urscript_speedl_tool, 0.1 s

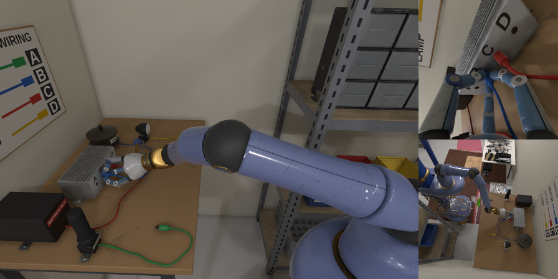R -335 510 548, -93 38 2, 38 93 -2, 10, tips 0 -13 145, 10 7 145, -11 8 146. Base. Camera 552, 1 55 83, 100 -2 0

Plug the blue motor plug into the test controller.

speedl(in_tool([0.004, 0.010, -0.022, 0.00, 0.00, 0.00]), a=5)
rq_move(245)
set_thumb([0.000, -0.068, 0.043])
set_index([0.073, 0.047, 0.071])
set_middle([-0.071, 0.048, 0.076])
set_base([0.000, 0.000, 0.00])
